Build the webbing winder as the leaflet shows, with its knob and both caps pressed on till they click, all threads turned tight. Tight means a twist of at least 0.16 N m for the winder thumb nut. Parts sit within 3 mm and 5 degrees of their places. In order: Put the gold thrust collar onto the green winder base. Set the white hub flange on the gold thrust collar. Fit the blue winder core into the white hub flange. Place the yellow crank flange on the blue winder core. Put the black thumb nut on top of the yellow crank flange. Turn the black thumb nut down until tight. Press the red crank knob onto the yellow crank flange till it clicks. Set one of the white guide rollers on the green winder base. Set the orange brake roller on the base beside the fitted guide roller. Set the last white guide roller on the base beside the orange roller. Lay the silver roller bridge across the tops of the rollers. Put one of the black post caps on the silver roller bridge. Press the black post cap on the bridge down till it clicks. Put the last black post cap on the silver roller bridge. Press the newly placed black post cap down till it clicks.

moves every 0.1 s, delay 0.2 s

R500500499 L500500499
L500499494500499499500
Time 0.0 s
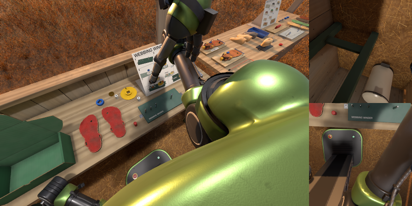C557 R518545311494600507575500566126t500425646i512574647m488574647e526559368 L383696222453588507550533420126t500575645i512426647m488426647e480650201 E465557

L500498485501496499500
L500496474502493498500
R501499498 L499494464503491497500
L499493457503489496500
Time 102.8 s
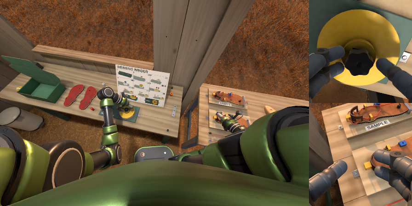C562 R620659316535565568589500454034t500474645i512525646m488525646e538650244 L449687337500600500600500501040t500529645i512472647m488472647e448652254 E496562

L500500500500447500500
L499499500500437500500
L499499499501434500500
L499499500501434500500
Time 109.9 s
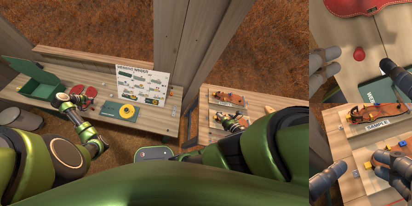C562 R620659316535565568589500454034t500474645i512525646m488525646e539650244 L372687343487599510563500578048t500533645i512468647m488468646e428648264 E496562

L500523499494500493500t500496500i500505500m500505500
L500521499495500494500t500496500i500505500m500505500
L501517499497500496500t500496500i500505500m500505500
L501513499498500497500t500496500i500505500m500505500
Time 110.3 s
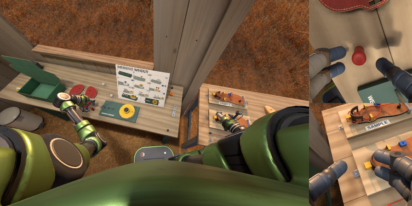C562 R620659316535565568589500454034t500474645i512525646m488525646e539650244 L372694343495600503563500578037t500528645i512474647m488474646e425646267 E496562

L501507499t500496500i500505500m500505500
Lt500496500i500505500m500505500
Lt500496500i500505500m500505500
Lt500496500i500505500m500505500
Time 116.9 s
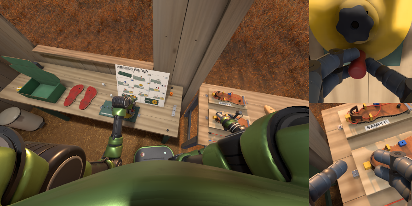C562 R620659316535565568589500454034t500474645i512525646m488525646e538650244 L460689335498600492533508594005t500512642i512490645m488489645e449653239 E496562

hold
L500496499
hold
hold
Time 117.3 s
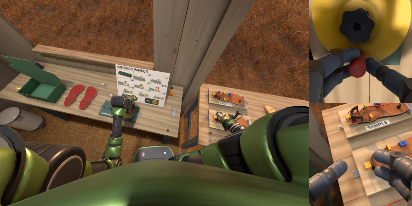C562 R620659316535565568589500454034t500474645i512525646m488525646e539650244 L460688335499600491533508594005t500512642i512490646m488489645e450653239 E496562

L500497499t500483492i500516493m500515494
L500498499t500499500i500501500m500501500
L500499499t500501500i500499500m500499500
L500500499t500502500i500498500m500498500
Lt500503499i500497499m500497499
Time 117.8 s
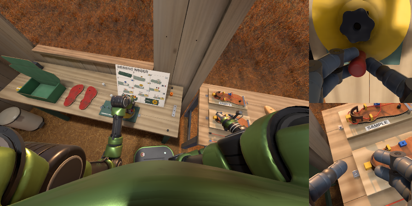C562 R620659316535565568589500454034t500474645i512525646m488525646e538650244 L460688335499600492533508594008t500514643i512489647m488488646e450653239 E496562

L500498499t500509500i500488499m500490500
L500490499t500522502i500476499m500478500
L500480499t500522502i500476499m500478500
L498471500t500513502i500486501m500486501
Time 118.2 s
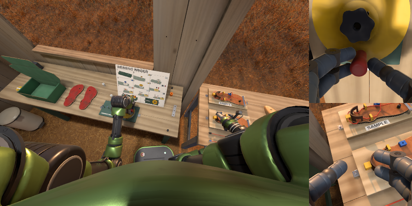C562 R620659316535565568589500454034t500474645i512525646m488525646e538650244 L460688335499600492533508594020t500520643i512483646m488483646e450653239 E496562

L495466501500501500500
L486467506501503500500i500500501
L476472513502505501500t500499500i500501500
L465481522502507503500
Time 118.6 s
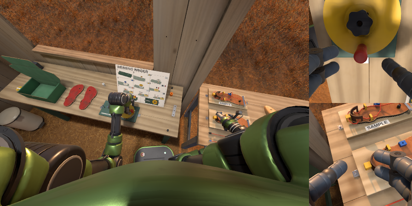C562 R620659316535565568589500454034t500474645i512525646m488525646e538650244 L459678335499600492534508594055t500536645i512464647m488465647e450653242 E496562

L457487530504508505500
L452493535505508506500
L451498538506508507500
L451501540506508509500
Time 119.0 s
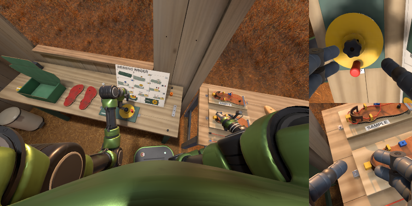C562 R620659316535565568589500454034t500474645i512525646m488525646e538650244 L447671343495600496541506591054t500536645i512465647m488465647e449653251 E496562

L452503541507507510500
L453504542508507510500
L455505543508507510500
L456506544509506511500
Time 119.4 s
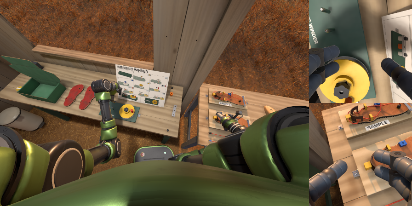C562 R620659316535565568589500454034t500474645i512525646m488525646e538650244 L430672357485599504549504587054t500536645i512465647m488465647e446651261 E496562

L456507544509506511500
L456508544510505512500
L457508545510505512500
L458510545510505512500
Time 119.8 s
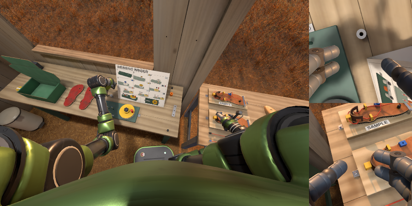C562 R620659316535565568589500454034t500474645i512525646m488525646e538650244 L414674373473595514555503584054t500536645i512465647m488465647e442649270 E496562

L459511545510505511500
L459513545511505511500
L460514545511504511500
L463516541510504511500
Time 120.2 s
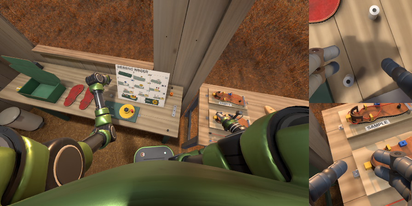C562 R620659316535565568589500454034t500474645i512525646m488525646e538650244 L398678389462589526559501580054t500536645i512465647m488465647e438645279 E496562

L468518536509503510500
L476519528507503507500
L483519519506502505500
L491514510
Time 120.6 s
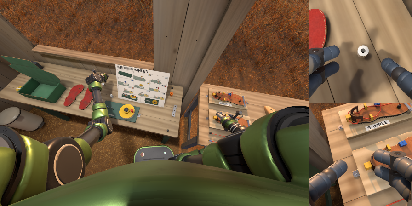C562 R620659316535565568589500454034t500474645i512525646m488525646e539650244 L385683403453580537563500578054t500536645i512465647m488465647e433640287 E496562

hold
hold
hold
hold
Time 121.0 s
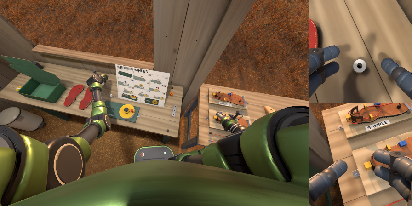C562 R620659316535565568589500454034t500474645i512525646m488525646e539650244 L382688407451577541564499577054t500536645i512465647m488465647e430637291 E496562

hold
L501499500
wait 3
L501504499t500496500i500504500m500504500
L501510499500500501500t500495500i500505500m500505500
L501517499i500505500m500505500
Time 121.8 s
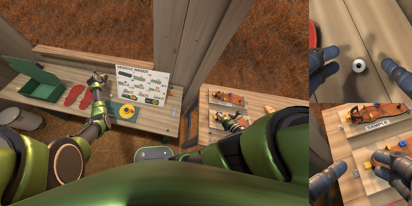C562 R620659316535565568589500454034t500474645i512525646m488525646e539650244 L382688407451577541564499577054t500536645i512465647m488465647e430637291 E496562

L501521499t500495500i500505500m500505500
L501522499t500495500i500505500m500506500
L501521499i500505500m500506500
L501517499t500495500i500505500m500506500
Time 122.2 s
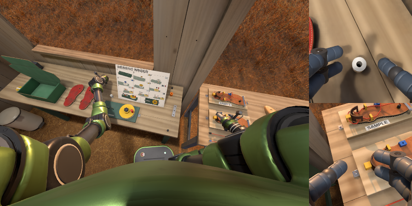C562 R620659316535565568589500454034t500474645i512525646m488525646e539650244 L382693407450577541564500577044t500531645i512470647m488470647e430637292 E496562

L501513499t500496500i500505500m500506500
L501507499t500496500i500505500m500506500
Lt500496500i500505500m500506500
Lt500496500i500505500m500506500
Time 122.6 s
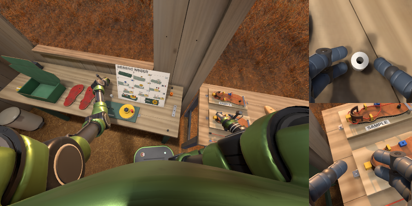C562 R620659316535565568589500454034t500474645i512525646m488525646e539650244 L382700407450577541564500577032t500525645i512476647m488477647e430636293 E496562

Lt500496500i500505500m500506500
Lt500496500i500505500m500506500
L500498499t500496500i500505500m500506500
L500492499t500496501i500505500m500506500
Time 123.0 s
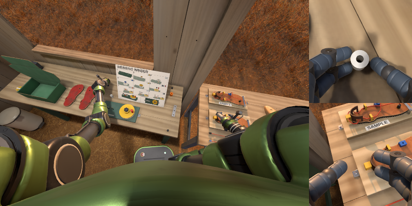C562 R620659316535565568589500454034t500474645i512525646m488525646e539650244 L382701407450577541564500577021t500521645i512481647m488483647e430635293 E496562

L500485499t500501500i500506499m500506499
L500477499t500498499i500502499m500503499
L500473499t500493497i500504498m500505498
L500479498t500487495i500505498m500506497
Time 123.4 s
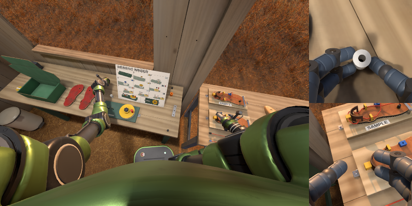C562 R620659316535565568589500454034t500474645i512525646m488525646e539650244 L382699407450577541564500577015t500519646i512485647m488488648e430636293 E496562

Li500507497
Lt500489496i500508497m500508496
Li500509497
hold
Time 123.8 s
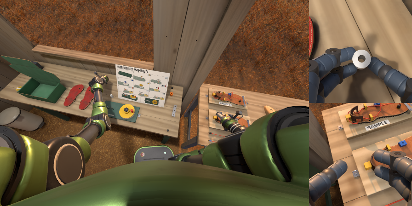C562 R620659316535565568589500454034t500474645i512525646m488525646e538650244 L382692407451577541564500577013t500517645i512486647m488489647e430637291 E496562

L501497499
L502491495
L504484489
L506480478499500500500
